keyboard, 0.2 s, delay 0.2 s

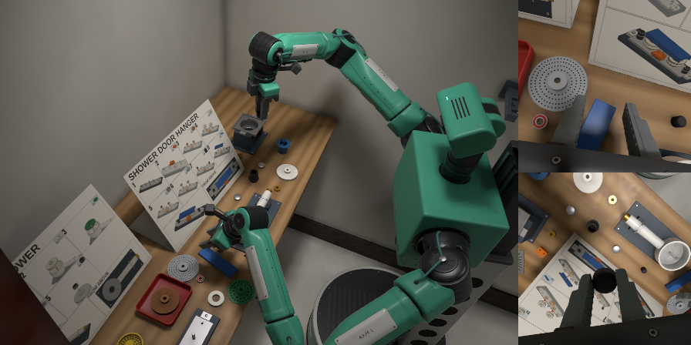R 46 758 969, -1 100 0, 41 1 -91, 25. L -99 1007 682, -59 78 23, 36 0 93, 40. Camera 1100, 4 72 69, 100 -5 0

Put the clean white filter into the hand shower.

R> x25 L> d28 w39 e3
